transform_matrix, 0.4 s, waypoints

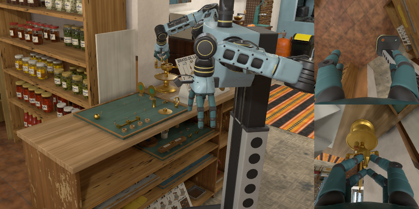R 193 -678 255, -15 -59 -80, 97 -24 -1, 11, tips 19 -13 131, 19 14 131, -19 6 128, -19 -6 128. L 263 429 335, 0 0 -100, 0 -100 0, 112, tips 19 66 131, 19 -66 131, -19 -66 131, -19 66 131. Base. Camera 552 1350 751, -15 -92 -37, -99 16 1
right matrix: 0.185 0.971 -0.149 0.193 0.775 -0.237 -0.586 -0.678 -0.605 -0.007 -0.796 0.255; gripper: 0.011; thumb: 0.019 -0.013 0.131; index: 0.019 0.014 0.131; middle: -0.019 0.006 0.128; ring: -0.019 -0.006 0.128
left matrix: 1.000 0.000 -0.002 0.263 0.000 -1.000 0.000 0.429 -0.002 0.000 -1.000 0.335; gripper: 0.112; thumb: 0.019 0.066 0.131; index: 0.019 -0.066 0.131; middle: -0.019 -0.066 0.131; ring: -0.019 0.066 0.131
base: 0.000 0.000 0.000

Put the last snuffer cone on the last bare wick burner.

right matrix: 0.286 0.930 -0.229 0.145 0.739 -0.366 -0.565 -0.712 -0.610 -0.007 -0.793 0.240; gripper: 0.000; thumb: 0.019 -0.002 0.126; index: 0.019 -0.003 0.124; middle: -0.019 -0.001 0.124; ring: -0.019 0.002 0.124
left matrix: 1.000 0.000 -0.001 0.262 0.000 -1.000 0.000 0.428 -0.001 0.000 -1.000 0.336
